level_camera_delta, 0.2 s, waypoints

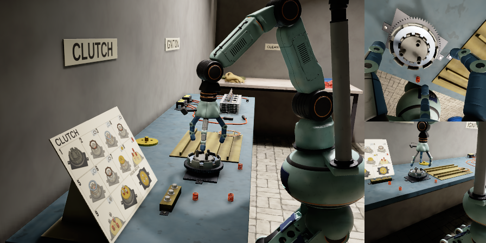R 97 369 1234, 0 100 1, 20 -1 98, 121, tips 0 -86 145, 52 29 147, -52 30 146. Base. Camera 476, 1 24 97, 100 -3 0

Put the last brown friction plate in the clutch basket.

R512500539500500500501t500500500i500500500m500500500
